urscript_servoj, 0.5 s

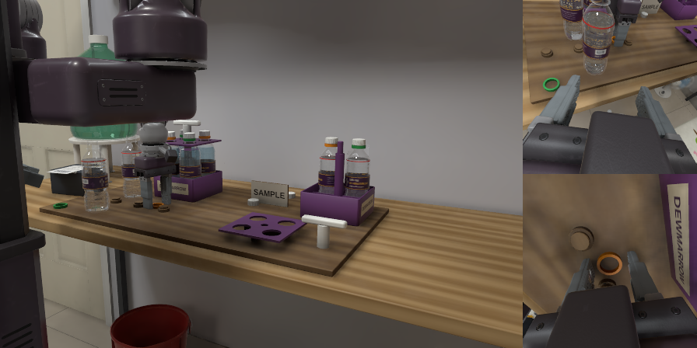R joints -45 65 25 65 -2 24 -33, 388 130 26, 0 0 -100, 98 -17 0, 48. L joints 120 51 54 97 -139 -49 -15, 151 272 122, 80 -42 -42, -47 -89 0, 80. Torso joints 810. Base. Camera -407 -617 315, 86 47 -20, 48 -88 0
servoj([-0.7918, 1.1390, 0.4318, 1.1432, -0.0282, 0.4198, -0.5790]) # right
rq_move(124) # right
servoj([2.0962, 0.8905, 0.9360, 1.6865, -2.4332, -0.8470, -0.2685]) # left
rq_move(39) # left
set_torso([0.810])
set_base([0.000, 0.000, 0.0000])

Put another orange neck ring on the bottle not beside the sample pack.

servoj([-0.7929, 1.1439, 0.4310, 1.1393, -0.0255, 0.4195, -0.5808]) # right
rq_move(157) # right
set_base([0.000, 0.000, -0.0001])
